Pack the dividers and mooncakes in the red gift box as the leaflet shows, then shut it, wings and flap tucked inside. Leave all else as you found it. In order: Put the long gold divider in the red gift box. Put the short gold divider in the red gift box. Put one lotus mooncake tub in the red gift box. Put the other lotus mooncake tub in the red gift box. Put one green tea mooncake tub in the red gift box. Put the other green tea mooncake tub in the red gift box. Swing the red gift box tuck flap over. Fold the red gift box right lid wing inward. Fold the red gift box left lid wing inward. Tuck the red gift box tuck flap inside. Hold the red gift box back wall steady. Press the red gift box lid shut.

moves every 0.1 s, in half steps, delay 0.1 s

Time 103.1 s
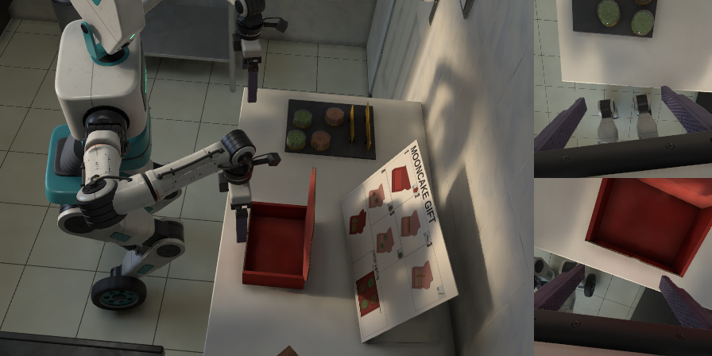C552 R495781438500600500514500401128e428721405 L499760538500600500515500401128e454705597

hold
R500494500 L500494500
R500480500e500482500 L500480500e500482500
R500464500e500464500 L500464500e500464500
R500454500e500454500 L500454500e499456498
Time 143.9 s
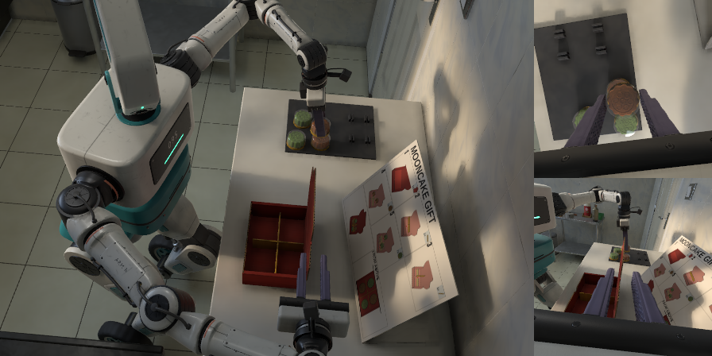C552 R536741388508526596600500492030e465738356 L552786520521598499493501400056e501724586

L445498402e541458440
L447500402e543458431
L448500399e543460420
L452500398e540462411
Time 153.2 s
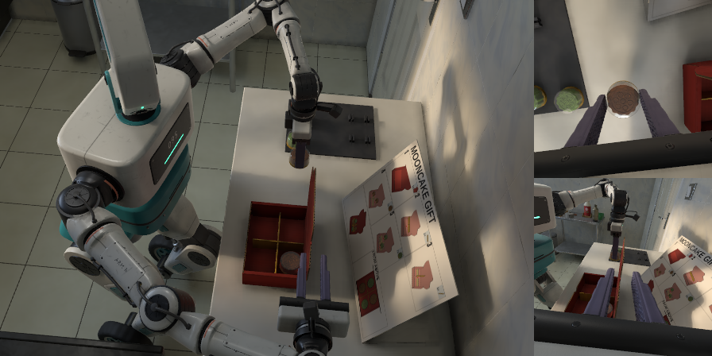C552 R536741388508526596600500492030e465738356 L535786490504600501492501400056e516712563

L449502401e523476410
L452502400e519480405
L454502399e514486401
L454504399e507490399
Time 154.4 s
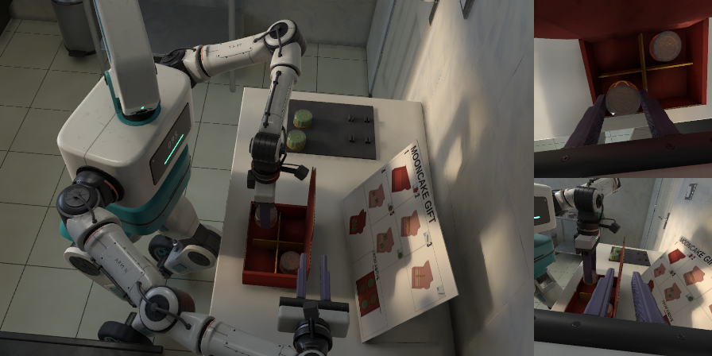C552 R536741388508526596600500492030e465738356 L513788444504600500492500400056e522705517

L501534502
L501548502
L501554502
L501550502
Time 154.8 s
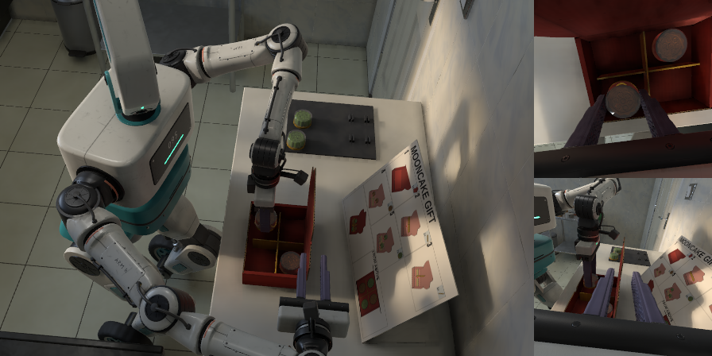C552 R536741388508526596600500492030e464738356 L513794444504600500492500400056e523708516

L500538500
L500528500e503506495
L500522500500498500510
L500512500500498500508
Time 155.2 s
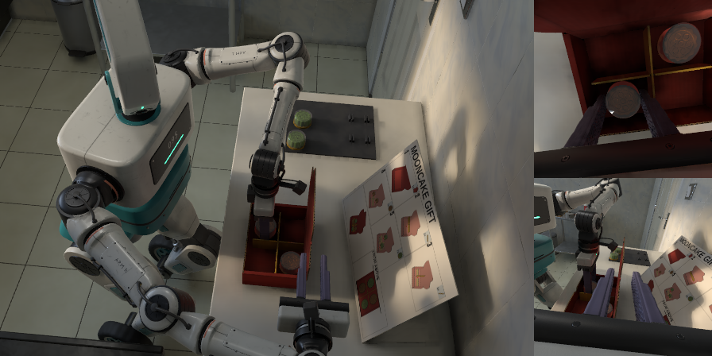C552 R536741388508526596600500492030e464738356 L513803444504600500492500400056e525712514

hold
hold
hold
hold
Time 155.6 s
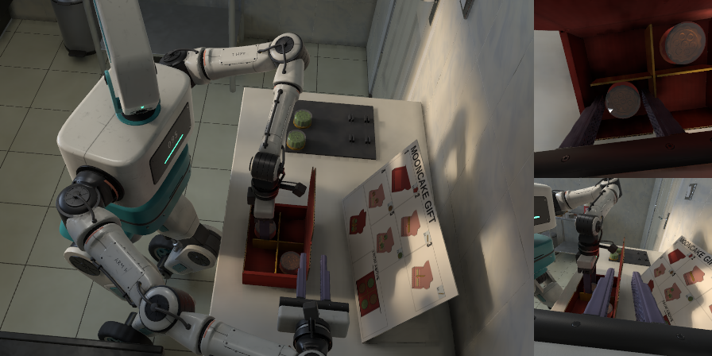C552 R536741388508526596600500492030e464738356 L513805444504600500493500400064e525712514

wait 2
L500474500499502498500
L503448501499504498514
L506434511499504496500
L511438526499502496500
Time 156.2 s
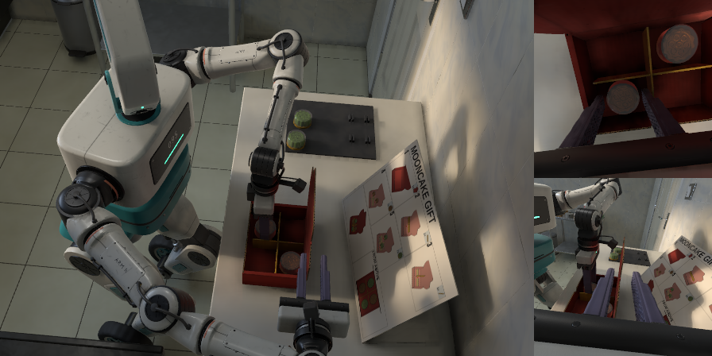C552 R536741388508526596600500492030e464738356 L514799444505600499491500400064e524710515

L521458552499504496500e493476561
L534480577e496488583
L541494594501504497500
L542500602501506496500
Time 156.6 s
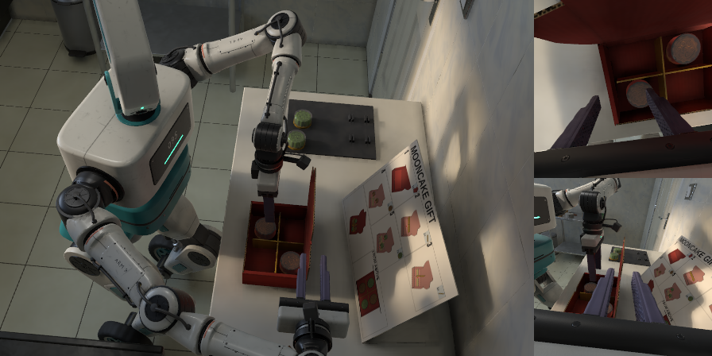C552 R536742388508526596600500492030e464738356 L518790455507600498489499401078e522705529

L541502605501506496500
L539502605501504496500
L537502606501504496500e466522608
L533504607501504496500e457526605
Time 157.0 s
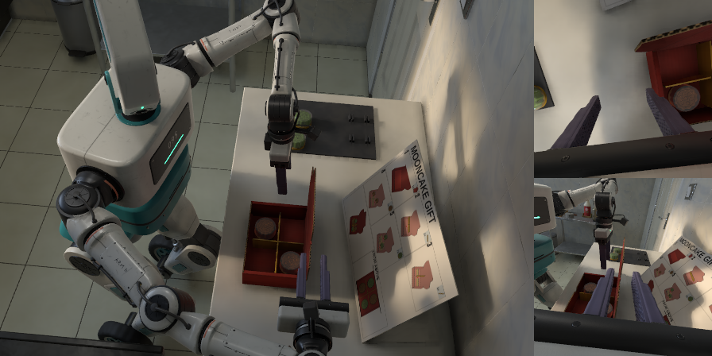C552 R536741388508526596600500492030e464738356 L527790478511599497485499401078e519709554

L531506608501504496500e450538603
L528508611501504496500e442550599
L525508610503504495500e436554593
L525508610503504495500e432562581
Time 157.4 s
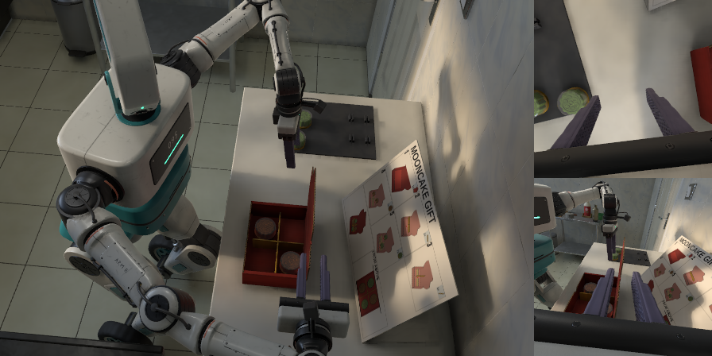C552 R536741388508526596600500492030e464738356 L533791502514599495481498402078e507718578

L525508610501504496500e423564574
L526508611501504496500
L528508611503504495500
L527508607503504495500
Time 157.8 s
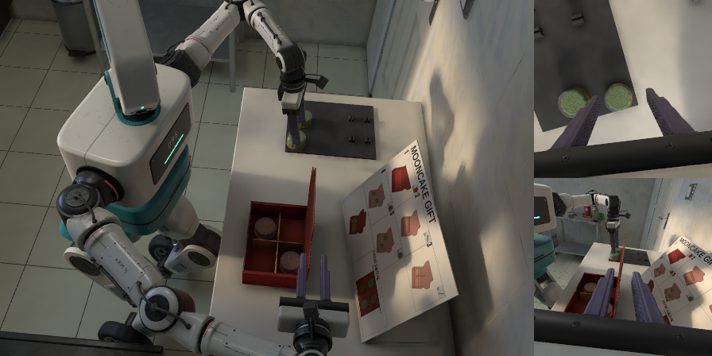C552 R536741388508526596600500492030e465738356 L538793526517598494478498403078e490733595

L521506590
L516504566501502497500
L509502535
L504500513
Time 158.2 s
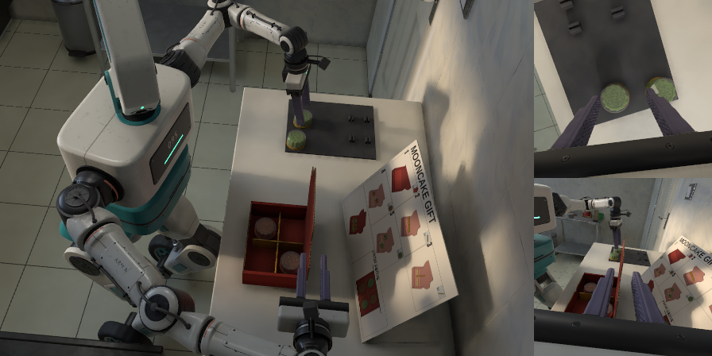C552 R536741388508526596600500492030e464738356 L542794545519598493475498403078e477745600

hold
L500500500502500499500
hold
hold
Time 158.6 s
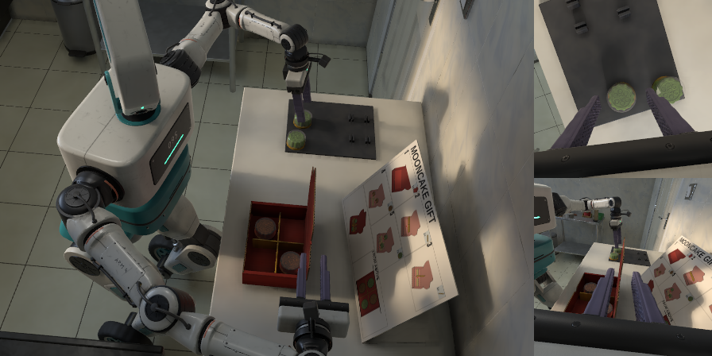C552 R536741388508526596600500492030e464738356 L543794547520598494475499403078e476745601

L503502501500492500500
L501506502500486500500
L501508504503480501500
L502510506503478501500
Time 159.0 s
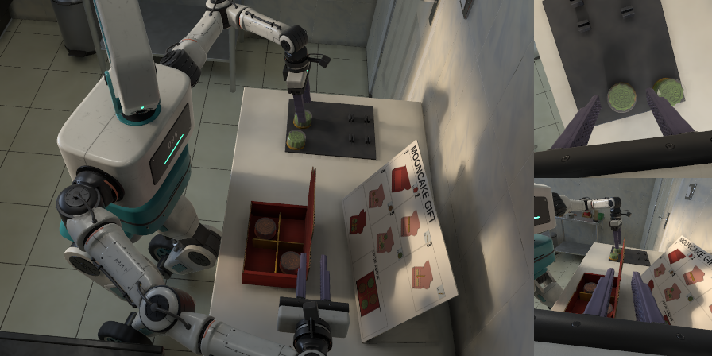C552 R536741388508526596600500492030e464738356 L543795547520598496480500402078e477745601

L501516504500484500500
L499524503500492500500
L500534500500496500500
L500538500
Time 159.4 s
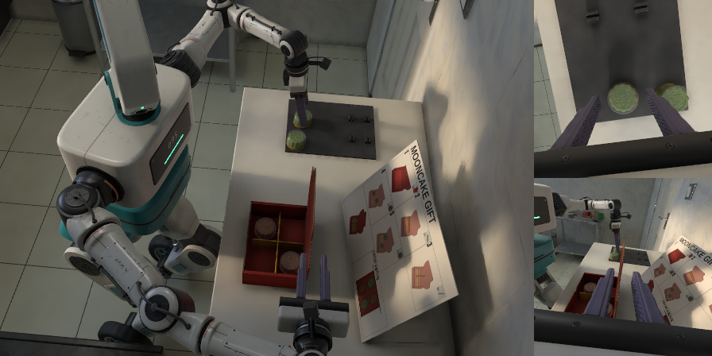C552 R536741388508526596600500492030e464738356 L543799548520598499492501400078e477744600

L500526500
hold
hold
L500498500500500500475
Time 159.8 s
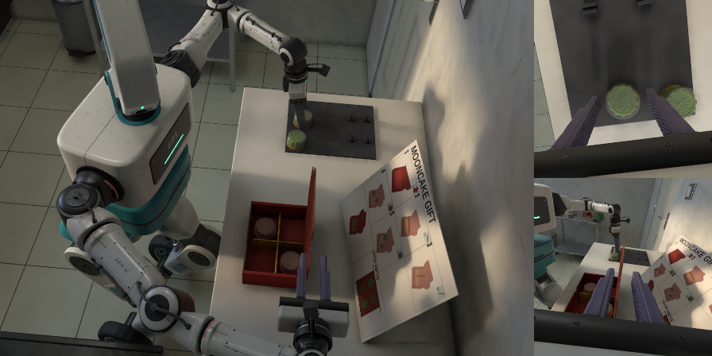C552 R536741388508526596600500492030e464738356 L543804547520598499492501400078e477745601

hold
hold
hold
hold
hold
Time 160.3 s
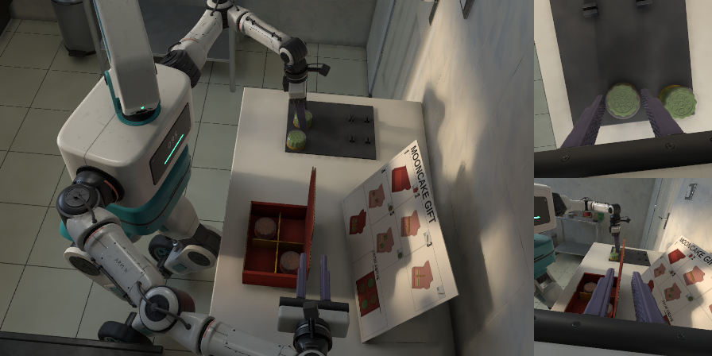C552 R536741388508526596600500492030e464738356 L543804548520598499493501400056e477745601

hold
L500500500500500500495
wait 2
L500474500
L499448498
L498430488
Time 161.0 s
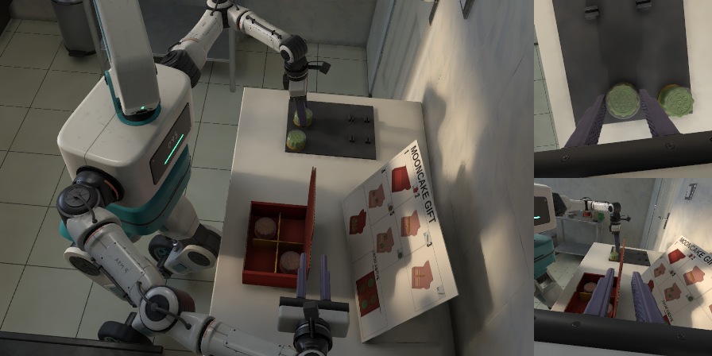C552 R536741388508526596600500492030e464738356 L543800547520598499493500400056e477744601

L496426474
L489446449
L485472423
L481490403e559444468
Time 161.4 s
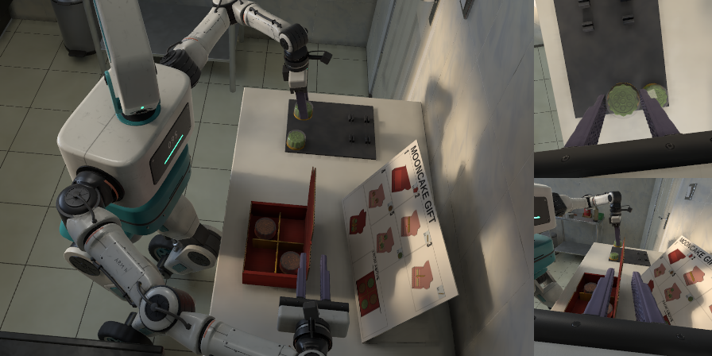C552 R536741388508526596600500492030e465738356 L542787539520598499493501400056e483739599

L477496392e564432458
L476498390
L478500389
L478500389
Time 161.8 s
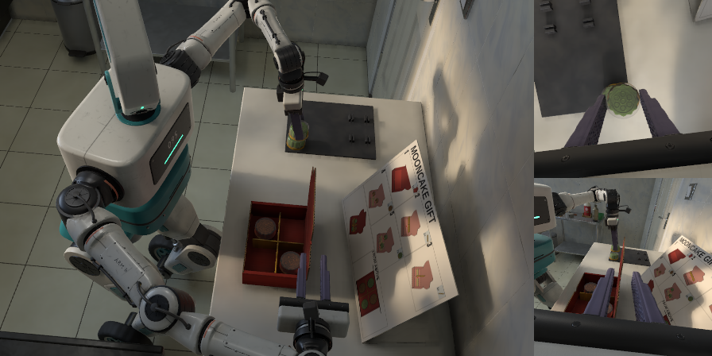C552 R536741388508526596600500492030e464738356 L537786516520598500493502400056e497725589

L478500387e562442414
L480500387e557446403
L482500388e550454397
L486502387e545466393
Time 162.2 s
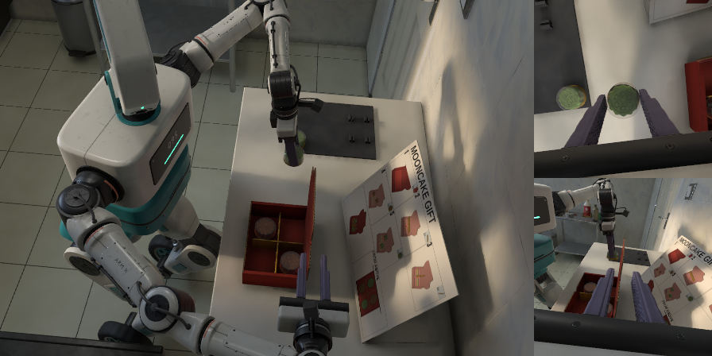C552 R536741388508526596600500492030e464738356 L533786492520598500493502400056e512712569

L490502385e537474389
L496502386497502499500e529482389
L500502386e521490390
L504502385e515498392
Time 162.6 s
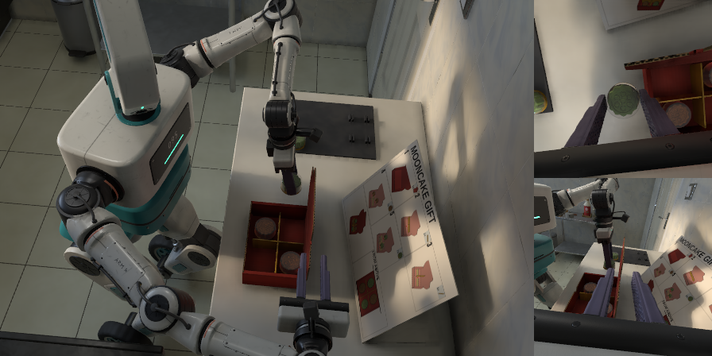C552 R536741388508526596600500492030e464738356 L531787467520598500492502400056e521706544

L506502389e508504396
L505502408e500504418
L503502432
L503500463
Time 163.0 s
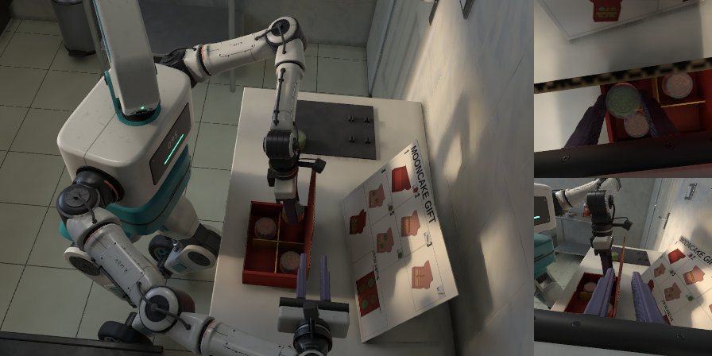C552 R536742388508526596600500492030e464738356 L532788446520598500492501400056e523706521

L503500489497500499500
hold
hold
L502514499
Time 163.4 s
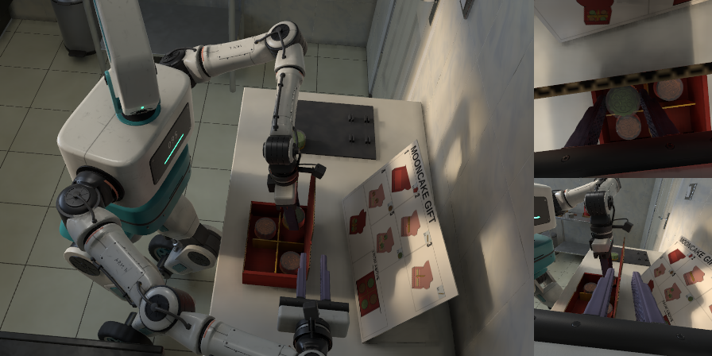C552 R536741388508526596600500492030e464738356 L532788443520598499492500400056e523706517

L502532499
L503550501
L501556502498500501500
L500548500
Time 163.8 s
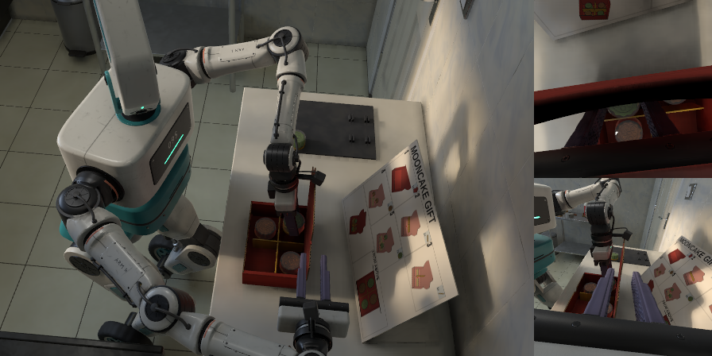C552 R536741388508526596600500492030e464738356 L532796443520598499492500400056e524709516

L501536502
L500528500e502508493
L500522500500500500510
L500510500500500500508
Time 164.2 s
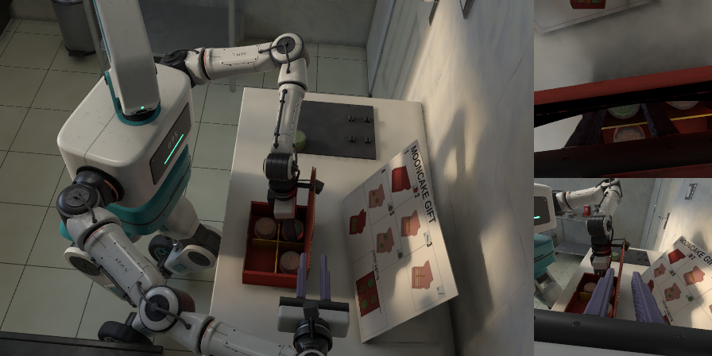C552 R536741388508526596600500492030e464738356 L532804443520598498492500400056e525714515

hold
hold
hold
hold
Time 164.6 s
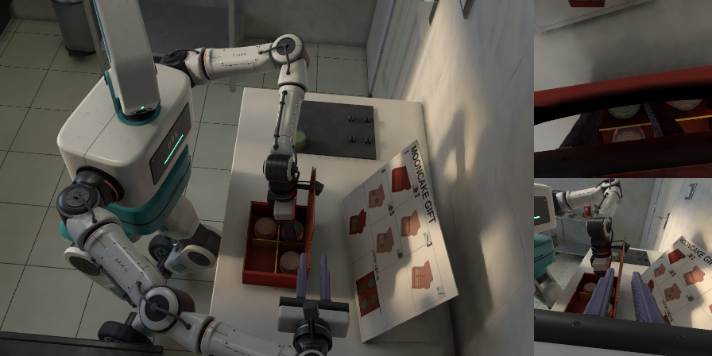C552 R536741388508526596600500492030e464738356 L532805443520598498492500400064e525714515

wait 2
L500474500
L501448502501500502514
L499436511501500504500
L498440526502500506500
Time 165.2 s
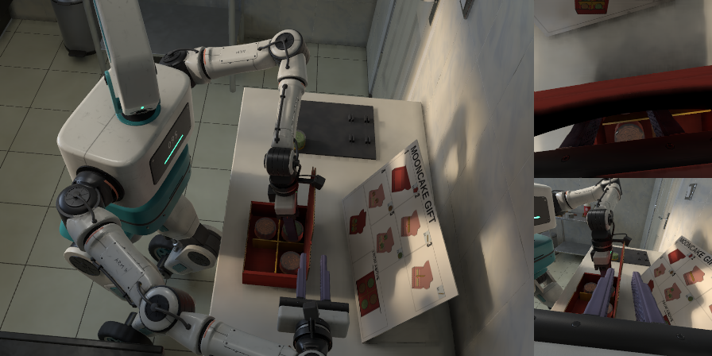C552 R536741388508526596600500492030e464738356 L532797443519598498492500400064e525712516

L495458556500500506500e495476561
L494480584499500504500
L494494603502500506500
L496500609502500506500
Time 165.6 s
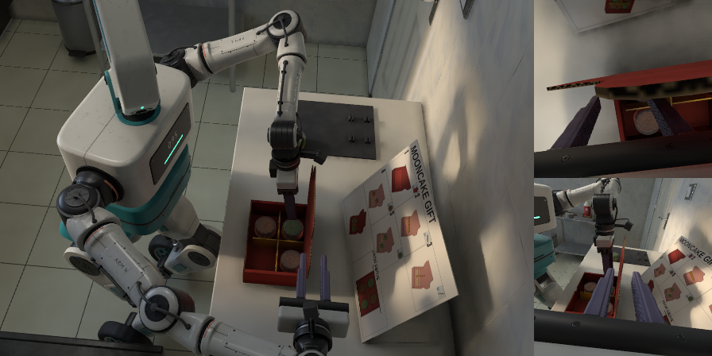C552 R536741388508526596600500492030e464738356 L531789457515599498492499400078e524707530

L497504613502500506500
L500506614502500506500e473516610
L506508614502500506500e464520607
L512508612502500508500
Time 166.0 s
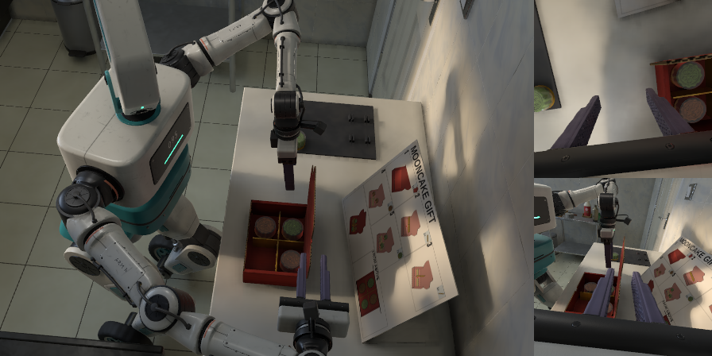C552 R536741388508526596600500492030e464738356 L530790482511599498492499400078e520710554

L516510613
L518512612504498505500
L520514611504498505500
L522514606504500505500
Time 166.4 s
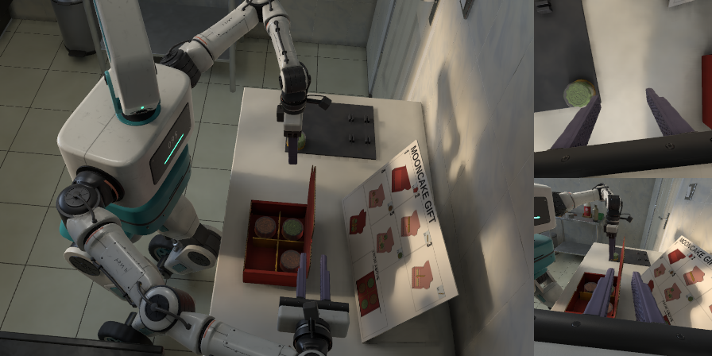C552 R536741388508526596600500492030e465738356 L533792506507600498493499400078e509719577

L519512589504500505500
L514508567
L508504537503500501500
hold
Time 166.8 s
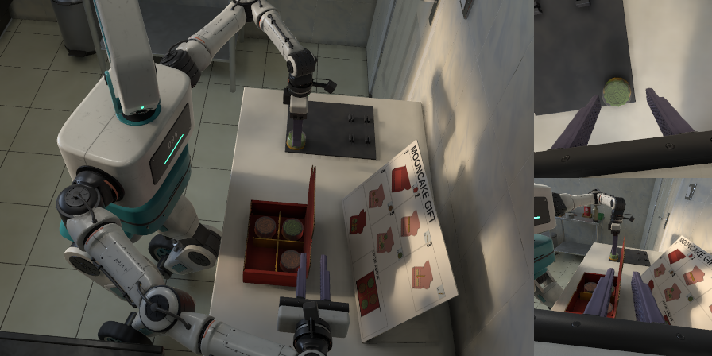C552 R536741388508526596600500492030e464738356 L537794523504600499492499400078e498729589

hold
hold
L501520504
L502538506
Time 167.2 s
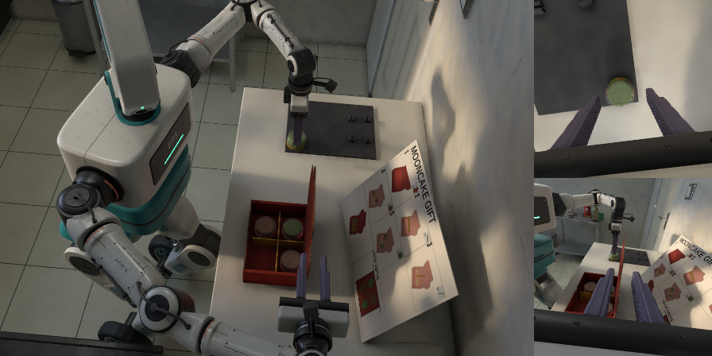C552 R536741388508526596600500492030e464738356 L537795524504600500492500400078e497729590

L502544506e497504503
L500540506
L501524504
hold
